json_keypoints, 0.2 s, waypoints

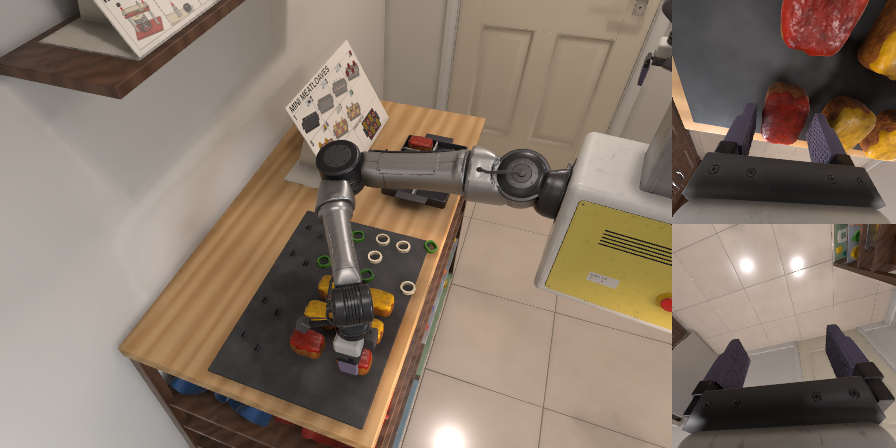R 598 5 300, 0 0 -100, 0 100 0, 94. L -311 438 49, 0 0 -100, 99 17 0, 63. Base. Camera -783 178 992, 60 36 -72, 47 -88 -5
{"right": {"points": [597.9, 4.6, 419.6, 597.8, -52.4, 299.6, 597.8, 61.6, 299.6]}, "left": {"points": [-311.1, 437.8, 168.9, -270.4, 444.5, 48.9, -352.0, 430.7, 49.0]}, "base": [0.0, 0.0, 0.000]}

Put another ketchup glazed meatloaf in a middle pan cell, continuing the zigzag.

{"right": {"points": [597.9, 4.6, 419.7, 597.8, -52.3, 299.7, 597.9, 61.7, 299.7]}, "left": {"points": [-311.1, 437.9, 165.9, -270.4, 444.6, 45.9, -352.0, 430.6, 46.0]}, "base": [-0.1, -0.1, 0.000]}
